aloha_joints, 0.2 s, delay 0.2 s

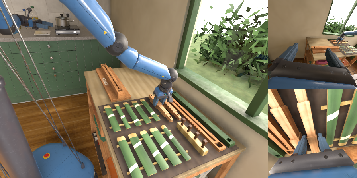R joints 50 33 34 15 -70 -105, 446 -560 40, 16 19 -97, -77 64 0, 40. L joints 50 25 71 83 -107 94, 527 419 347, 54 -83 -14, -84 -55 0, 94. Torso joints 832. Base. Camera -319 -737 589, 78 35 -52, 45 -89 7
[0.871, 0.439, 1.232, 1.452, -1.875, 1.633, 1.00, 0.866, 0.580, 0.595, 0.270, -1.228, -1.837, 0.43, 0.832, 0.000, 0.000, 0.000]

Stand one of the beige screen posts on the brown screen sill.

[0.871, 0.440, 1.232, 1.452, -1.876, 1.633, 1.00, 0.870, 0.585, 0.583, 0.276, -1.224, -1.844, 0.00, 0.832, 0.000, 0.000, 0.000]
